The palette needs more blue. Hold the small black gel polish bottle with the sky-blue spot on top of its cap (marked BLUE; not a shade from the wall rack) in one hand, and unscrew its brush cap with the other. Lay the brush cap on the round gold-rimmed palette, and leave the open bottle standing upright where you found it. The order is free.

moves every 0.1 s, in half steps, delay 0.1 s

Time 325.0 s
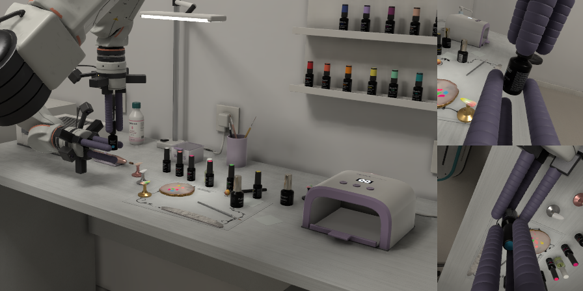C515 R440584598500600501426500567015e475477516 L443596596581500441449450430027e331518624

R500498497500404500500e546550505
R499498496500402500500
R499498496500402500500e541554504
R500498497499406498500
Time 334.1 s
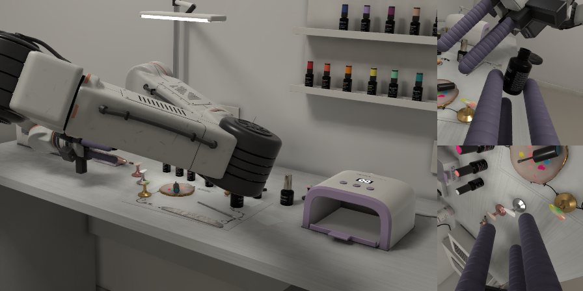C515 R461598607494578562553556436032e510563481 L443596596581500441449450430027e331518624

R468470494473522513500
R468472494474524512500
R470474493474524512500
R470472490473524511503
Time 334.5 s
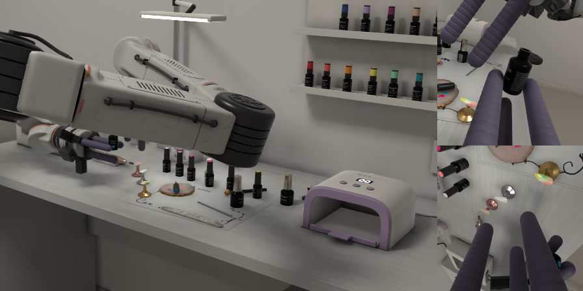C515 R454592605495588547535545418037e508555494 L443596596581500441449450430027e331518624

R472470486474524509500
R471468482475526507500e485450547
R473468478475526507500e483452543
R476470475474526505500
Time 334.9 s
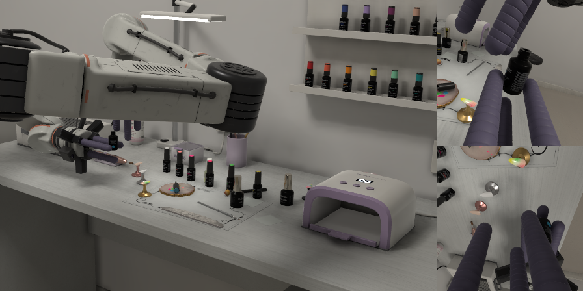C515 R447586603496595530515530406040e506543505 L443596596581500441449450430027e331518624

R479472476475526504500
R479482479478522504500
R482496483482518503500
R489512489488512501500
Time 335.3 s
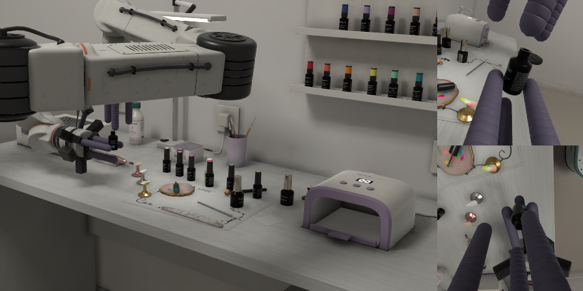C515 R442581598497599513496513401040e502531512 L443596596581500441449450430027e331518624

R492526493493506500500e491516514
R495532496496502501500
R499530498
R500522500
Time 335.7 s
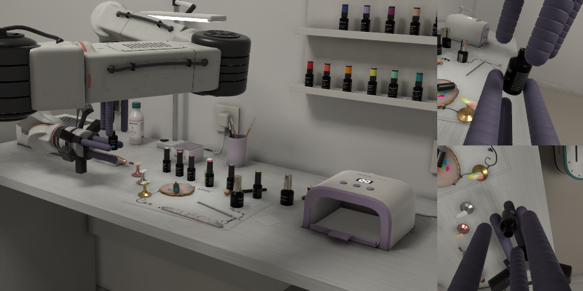C515 R440587597497600506489505401040e501532515 L443596596581500441449450430027e331518624

R499512498
R500506497
R500502497
hold
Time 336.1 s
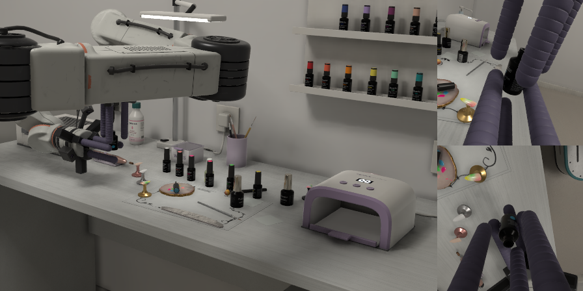C515 R440590597496600506490506401040e501534514 L443596596581500441449450430027e331518624

R500498497500500500460
hold
hold
hold
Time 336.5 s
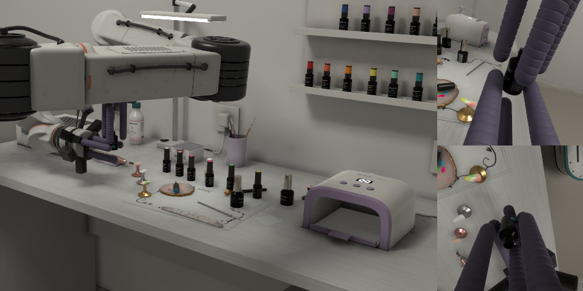C515 R440590597496600506490506401023e501534514 L443596596581500441449450430027e331518624

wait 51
R502498496
hold
hold
hold
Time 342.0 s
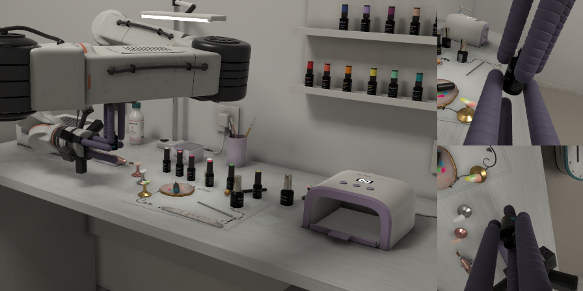C515 R441590597496600506490506401022e501534514 L443596595581500441449450430027e331518624

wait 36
L499498498500500500515
hold
hold
hold
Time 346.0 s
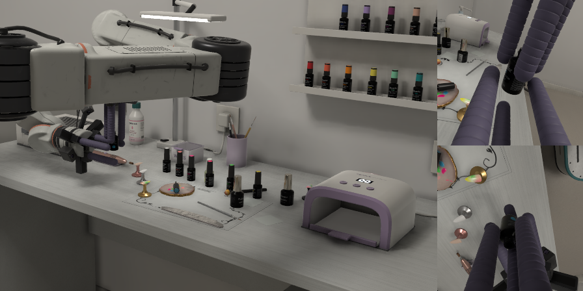C515 R441590597496600506489506401022e501534514 L443596596581500441449450430042e331518624

hold
L492498503
L483498511
R506502501502498499500 L467498523
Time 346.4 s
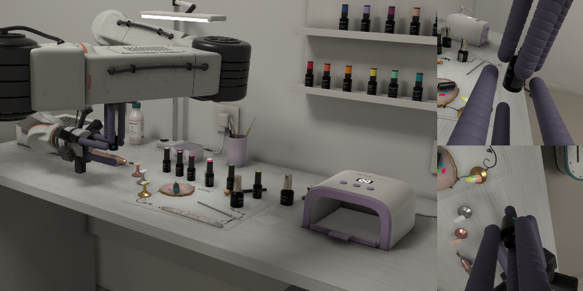C515 R441590597496600506490506401022e501534514 L441596597581500441449450430042e330518624

R516510505502496499500 L452496532
R534518512502490499500e502526496 L442498539
R551524521502484496500e502536493 L442498539e466500498
R568528529504480495500e501538494 L453498531e479498499
